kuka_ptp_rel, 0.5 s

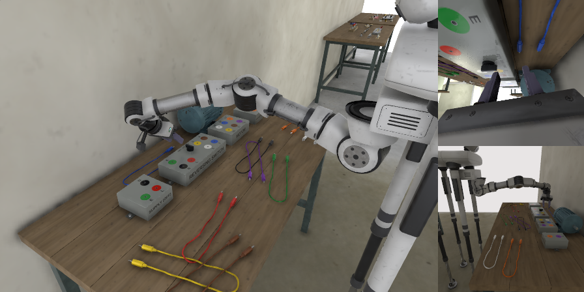R joints 10 104 -118 54 -92 108 -59, 870 7 95, -11 -67 -73, 99 1 -16, 44. Torso joints 593. Base. Camera 232 741 646, 44 -73 -52, -86 -52 0

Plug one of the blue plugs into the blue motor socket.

PTP_REL {A1 -4.69, A2 -5.06, A3 -2.82, A4 -12.39, A5 -1.67, A6 -0.19, A7 -3.27}
